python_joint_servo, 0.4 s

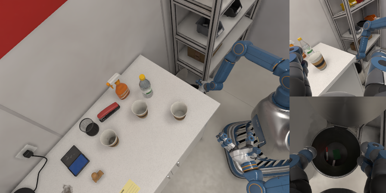R joints 60 78 25 95 14 -48 37, 472 -434 526, 53 -38 -76, -59 -81 0, 75, tips 0 -49 115, 15 48 117, -15 49 117. L joints -2 14 -19 109 68 88 -55, 432 117 1129, 11 -99 -7, -94 -8 -32, 115, tips 0 72 116, 15 -71 117, -15 -71 117. Torso joints 71. Camera 685 332 2076, 12 -44 -89, -98 8 -17
right.servo_j([1.048, 1.359, 0.442, 1.660, 0.248, -0.842, 0.652])
right.gripper.move(0.075)
right.move_thumb(0.000, -0.049, 0.115)
right.move_index(0.015, 0.048, 0.117)
right.move_middle(-0.015, 0.049, 0.117)
left.servo_j([-0.030, 0.238, -0.334, 1.897, 1.194, 1.531, -0.954])
left.gripper.move(0.115)
left.move_thumb(0.000, 0.072, 0.116)
left.move_index(0.015, -0.071, 0.117)
left.move_middle(-0.015, -0.071, 0.117)
torso.move(0.071)

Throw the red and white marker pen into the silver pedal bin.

right.servo_j([1.053, 1.153, 0.482, 1.953, 0.332, -0.947, 0.670])
right.gripper.move(0.090)
right.move_thumb(0.000, -0.056, 0.116)
right.move_index(0.015, 0.055, 0.118)
right.move_middle(-0.015, 0.055, 0.117)
left.servo_j([-0.030, 0.238, -0.334, 1.897, 1.194, 1.530, -0.954])
